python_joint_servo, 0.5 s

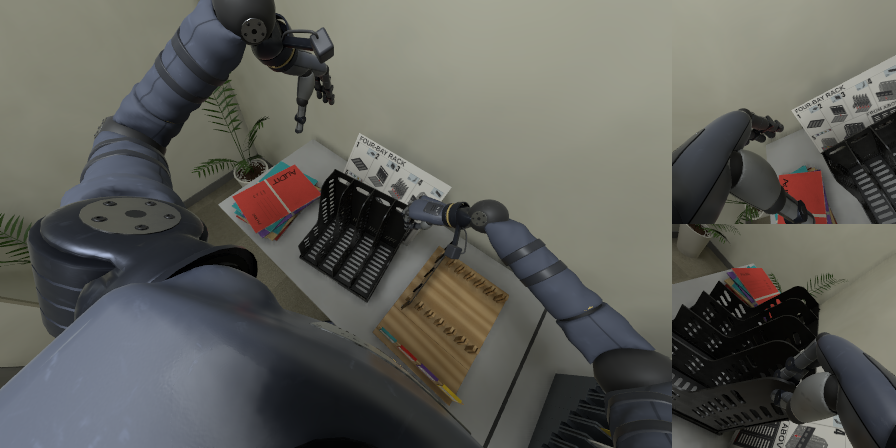R joints 49 27 -70 89 76 -48 -42, 505 18 1045, 14 12 -98, 5 99 13, 0, tips 15 39 123, 25 50 126, 5 51 124, -10 43 56, -22 41 51. L joints 48 64 -22 127 64 -98 43, 469 309 1328, 0 0 -100, -100 0 0, 96, tips 15 12 123, 21 -106 124, 4 -106 125, -12 -107 122, -28 -104 102. Torso joints 937. Base. Head 31 60. Camera 107 35 1631, 42 26 -87, 52 -85 0
right.servo_j([0.852, 0.472, -1.214, 1.562, 1.321, -0.837, -0.730])
right.gripper.move(0.000)
right.move_thumb(0.015, 0.039, 0.123)
right.move_index(0.025, 0.050, 0.126)
right.move_middle(0.005, 0.051, 0.124)
right.move_ring(-0.010, 0.043, 0.056)
right.move_little(-0.022, 0.041, 0.051)
left.servo_j([0.845, 1.120, -0.380, 2.215, 1.123, -1.715, 0.743])
left.gripper.move(0.096)
left.move_thumb(0.015, 0.012, 0.123)
left.move_index(0.021, -0.106, 0.124)
left.move_middle(0.004, -0.106, 0.125)
left.move_ring(-0.012, -0.107, 0.122)
left.move_little(-0.028, -0.104, 0.102)
torso.move(0.937)
base.move(0.000, 0.000, 0.000)
head.move(0.548, 1.052)

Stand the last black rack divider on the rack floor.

right.servo_j([0.835, 0.463, -1.216, 1.536, 1.321, -0.818, -0.757])
right.move_thumb(0.020, 0.074, 0.104)
right.move_index(0.018, 0.029, 0.115)
right.move_middle(0.004, 0.034, 0.114)
right.move_ring(-0.011, 0.043, 0.056)
right.move_little(-0.021, 0.042, 0.052)
